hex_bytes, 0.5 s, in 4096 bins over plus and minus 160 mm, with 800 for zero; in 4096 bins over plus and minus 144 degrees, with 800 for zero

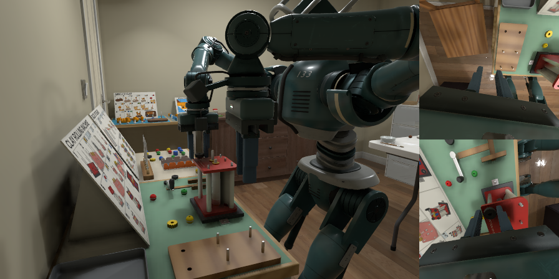R -35 211 755, 0 100 0, 96 0 29, 33. L 58 145 412, 0 100 0, -14 0 99, 29. Base. Camera 372, 0 22 98, 100 1 0

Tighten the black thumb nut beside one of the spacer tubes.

7FE80C80A7FF800645B33800800800800800800BD6800800800
